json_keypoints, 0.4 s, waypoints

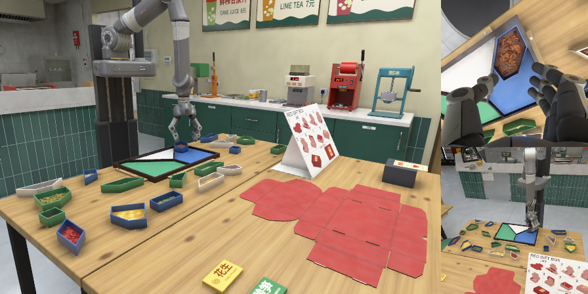R 382 223 91, 0 3 -100, 23 97 3, 64, tips 0 -45 176, 30 43 178, 0 42 178, -30 43 178. Base. Camera 1636 -419 448, -79 54 -28, 56 83 2
{"arm": {"points": [381.0, 219.7, 210.9, 371.8, 181.9, 89.9, 391.4, 263.9, 92.1], "thumb": [0.0, -45.2, 176.1], "index": [30.3, 42.6, 178.2], "middle": [0.0, 42.4, 178.2], "ring": [-30.3, 42.5, 178.2]}, "base": [0.0, 0.0, 0.000]}

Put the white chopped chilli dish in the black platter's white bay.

{"arm": {"points": [503.1, 231.3, 213.1, 515.5, 195.2, 92.0, 488.3, 273.3, 94.2], "thumb": [0.0, -43.7, 176.0], "index": [30.3, 41.4, 178.2], "middle": [0.0, 41.4, 178.2], "ring": [-30.3, 41.5, 178.2]}}
